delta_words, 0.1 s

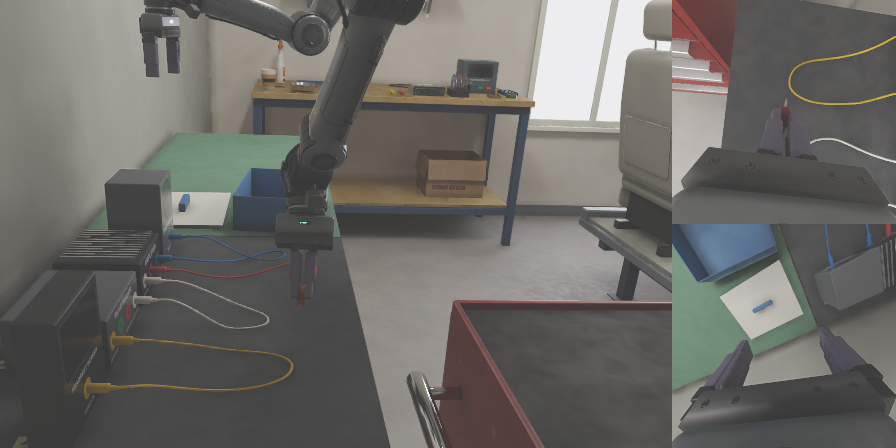R -394 136 1404, 0 100 0, -20 0 -98, 94. L -38 424 866, -1 84 -54, -100 0 2, 11. Base. Camera 511, 1 33 94, 100 -4 0

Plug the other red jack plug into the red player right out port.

R right 0 L left 27 up 5 away 1 cw 9 close 11
